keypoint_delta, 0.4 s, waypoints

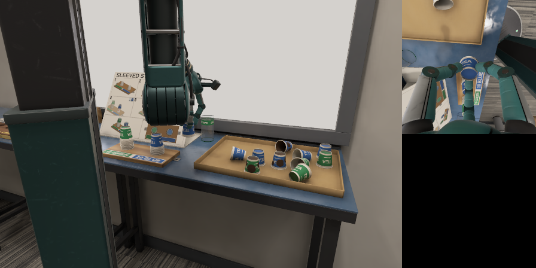R -41 217 784, 1 100 -1, -77 0 -63, 30, tips 0 -24 152, 20 12 152, -20 11 152. Base. Camera 356, 0 31 95, 100 1 0

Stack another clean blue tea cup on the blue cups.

R390503549478500500520500503t500505498i495496498m505496498 B500500500
